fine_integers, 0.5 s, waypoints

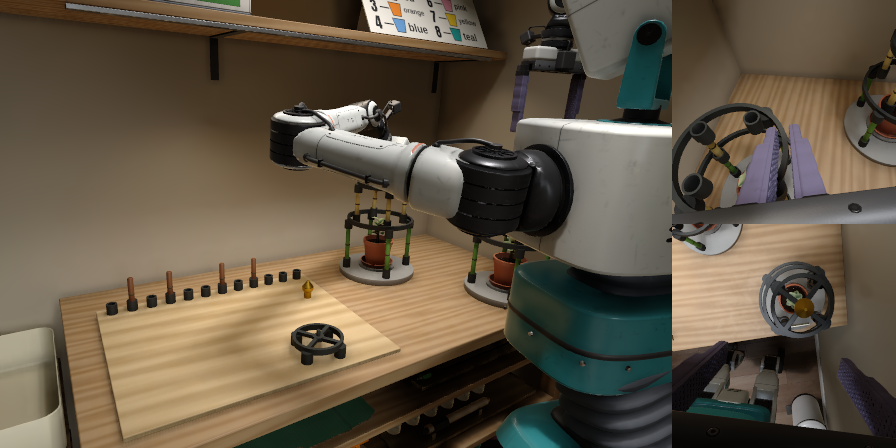R 440 -160 431, 0 0 -100, 0 -100 0, 128. L 637 71 272, 42 -64 -65, -83 -56 1, 13. Base. Camera -413 571 483, 92 -28 -28, -28 -96 5
43971,-16011,43143,-31415,-4,-1,12800,63666,7146,27157,22374,-11884,10328,1345,0,0,0

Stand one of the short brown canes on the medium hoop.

43999,-16016,43134,-31415,-4,-2,12800,63178,9226,31323,22495,-11811,10431,1345,-2,2,0
